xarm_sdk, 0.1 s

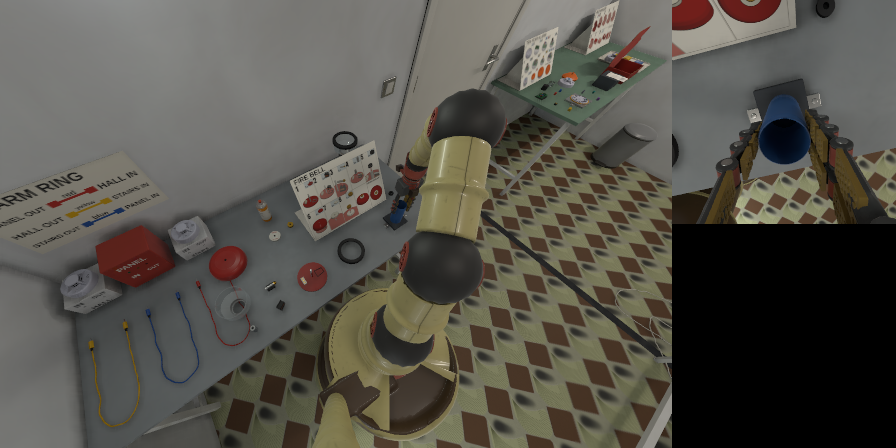R 443 -376 107, 0 -1 -100, -7 -100 1, 50. Base. Camera 38 153 933, 47 -25 -85, -46 -89 0
arm.set_servo_cartesian([442.6, -376.0, 107.0, 179.6, -0.1, -4.1])
arm.set_gripper_position(322)
base.move(0.0, 0.0, 0.0)

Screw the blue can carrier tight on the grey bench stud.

arm.set_servo_cartesian([442.4, -375.1, 107.3, 179.6, -0.1, -12.4])
arm.set_gripper_position(260)
base.move(-0.1, 0.0, 0.0)
